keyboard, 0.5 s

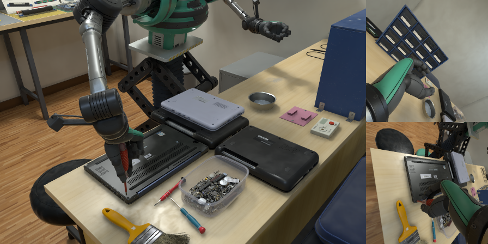R -146 490 594, 11 97 -20, 1 20 98, 10, tips 16 32 124, 24 58 125, 7 56 125, -10 44 56, -22 42 50. L 365 377 1313, -20 2 -98, -98 3 20, 42, tips 15 -18 124, 23 -75 126, 6 -75 125, -10 -40 66, -21 -39 60. Base. Camera 584, -1 51 86, 100 2 0

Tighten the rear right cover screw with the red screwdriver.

R> d1 r1 k1 q54 x9
